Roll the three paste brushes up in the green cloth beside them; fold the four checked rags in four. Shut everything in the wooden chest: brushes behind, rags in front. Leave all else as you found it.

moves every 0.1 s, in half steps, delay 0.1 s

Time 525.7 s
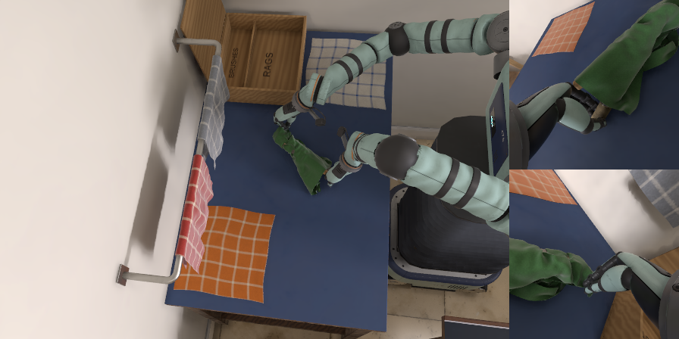C566 R495823425500600500400500495000t510533606i519538604m505545607e579783470 L532835388513594532571469563007t513472604i518452605m503453605e554723352

Lt502479492
hold
Lt502481492i500512495m500508496
hold
hold
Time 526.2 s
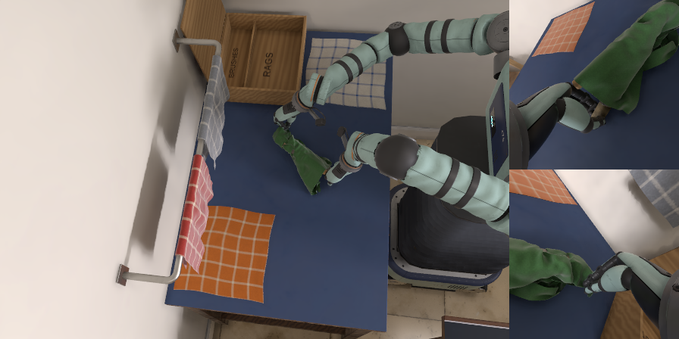C566 R495823425500600500400500495000t510533606i519538604m505545607e579783470 L532835388513594532571469563006t513470604i518452605m504453605e554723352

hold
hold
hold
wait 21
Lt501482493m500509495
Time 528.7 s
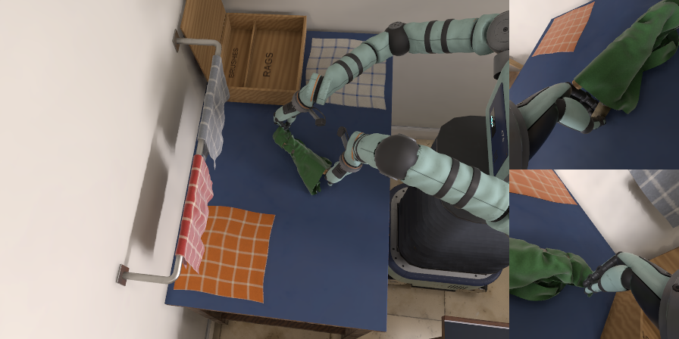C566 R495823425500600500400500495000t510533606i519538604m505545607e579783470 L532835388513594532571469563006t513471604i519452605m504453605e554723352

hold
hold
hold
hold
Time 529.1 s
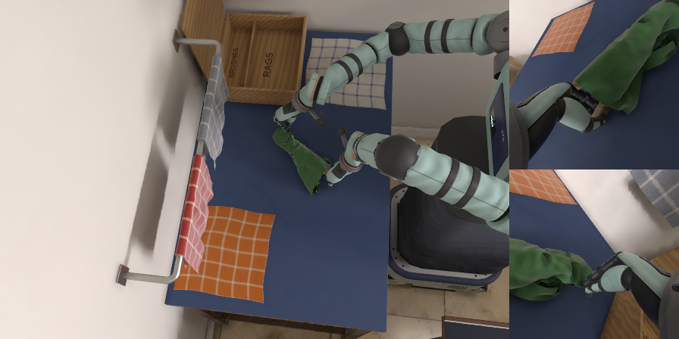C566 R495823425500600500400500495000t510533606i519538604m505545607e579783470 L532835388513594532571469563006t513471604i519452605m503453605e554723352

hold
hold
hold
hold
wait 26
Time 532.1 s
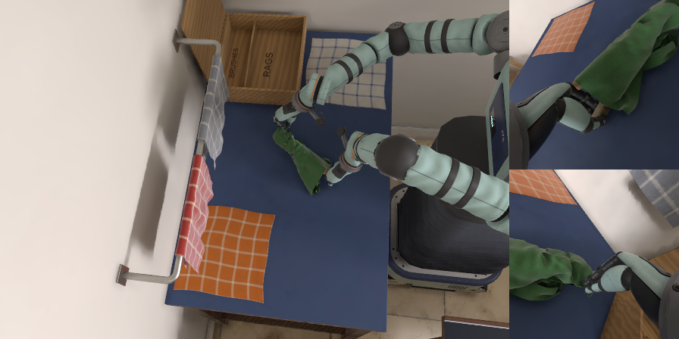C566 R495823425500600500400500495000t510533606i519538604m505545607e579783470 L532835388513594532571469563006t513471604i519452605m503453605e554723352

hold
hold
hold
Lt500481493i498512495m501510495
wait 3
Lt501480492i499510495
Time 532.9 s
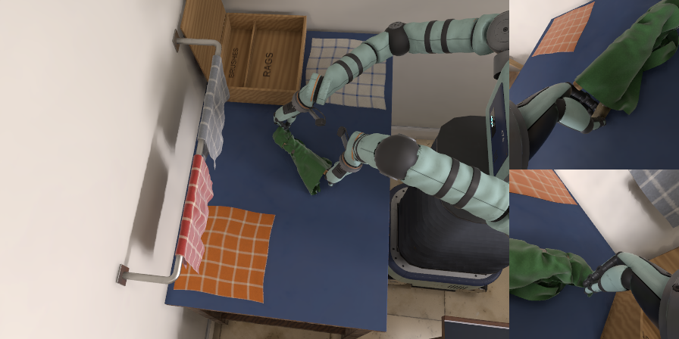C566 R495823425500600500400500495000t510533606i519538604m505545607e579783470 L532835388513594532571469563006t512472604i518453605m502454604e554723352

hold
hold
hold
Li500509496
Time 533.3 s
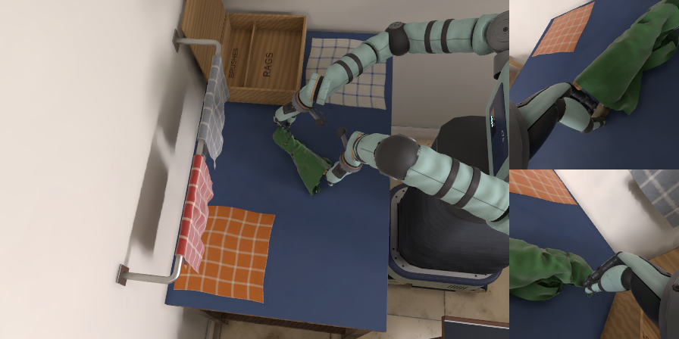C566 R495823425500600500400500495000t510533606i519538604m505545607e579783470 L532835388513594532571469563005t512472604i517453604m502454604e554723352

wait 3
R500496500
R496496502
R493496505
R489496507
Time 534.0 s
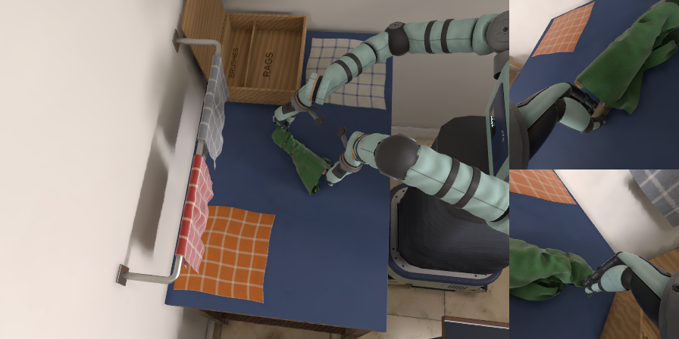C566 R493823426500600500400500495000t510533606i519538604m505545607e578782469 L532835388513594532571469563005t512472604i517453604m502454604e554723352

R487494508
R487494508
R487496510 Lt500480492i500510497
R485496510
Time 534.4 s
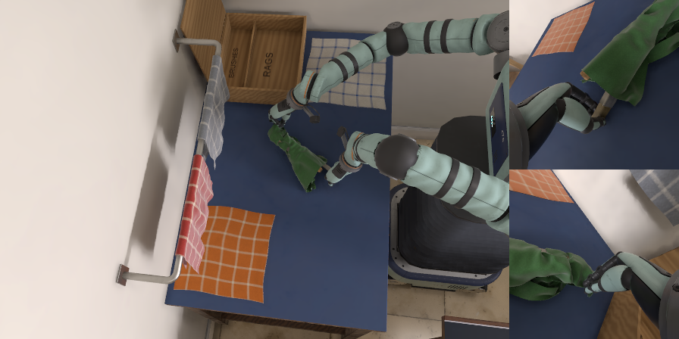C566 R490823428500600500400500495000t510533606i519538604m505545607e577781468 L532835388513594532571469563005t512471604i516452605m502454604e554723352

R485494508
R487496508
R487496510
R485496510
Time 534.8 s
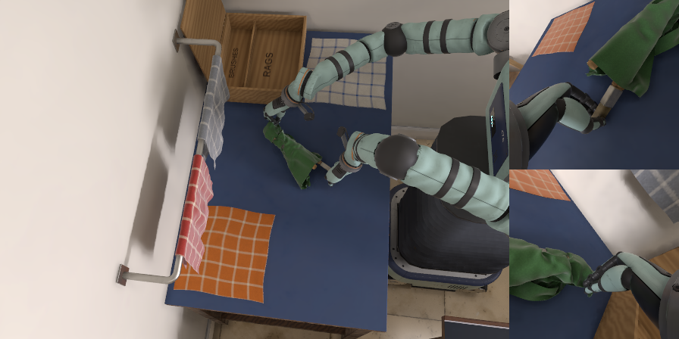C566 R486823430500600500400500495000t510533606i519538604m505545607e575780467 L532835388513594532571469563005t512471604i516452605m502454604e554723352

R485496508
R487494508
R487494510
R485496510
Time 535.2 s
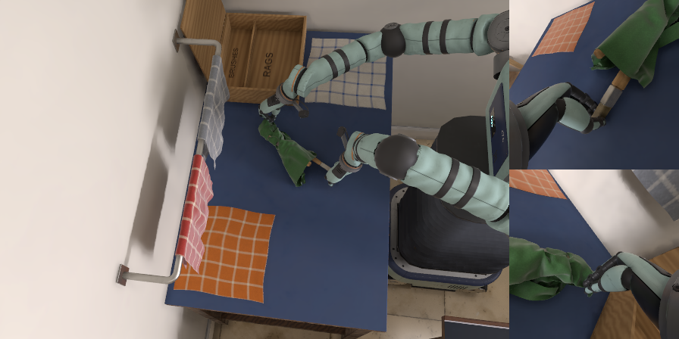C566 R482823433500600500400500495000t510533606i519538604m505545607e574778465 L532835388513594532571469563005t512471604i516452605m502455604e554723352

R485496508 Lt499480492
R487496508
R489496507
R489494507
